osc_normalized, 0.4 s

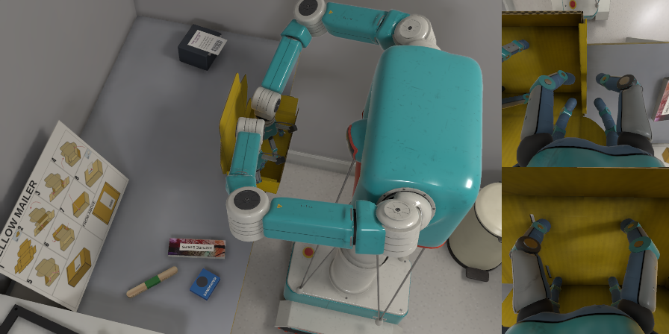R 398 -139 813, 0 0 -100, 71 70 0, 122, tips 0 -68 123, 68 0 123, 0 68 123, -68 0 123. L 408 22 886, 0 1 -100, -69 73 0, 45, tips 0 30 124, 29 0 123, 0 -29 123, -29 0 123. Base. Camera 247 824 2283, 10 -51 -86, -98 -22 2

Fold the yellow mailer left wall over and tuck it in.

[0.000, 0.000, 0.000, 0.000, 0.000, 0.000, -0.70, 0.000, 0.000, 0.000, 0.000, 0.000, 0.000, 0.000, 0.000, 0.000, 0.000, 0.000, 0.000, 0.001, 0.098, 0.020, 0.000, 0.000, 0.000, 0.28, 0.000, 0.000, 0.000, 0.000, 0.000, 0.000, 0.000, 0.000, 0.000, 0.000, 0.000, 0.000, 0.000, 0.000, 0.000]
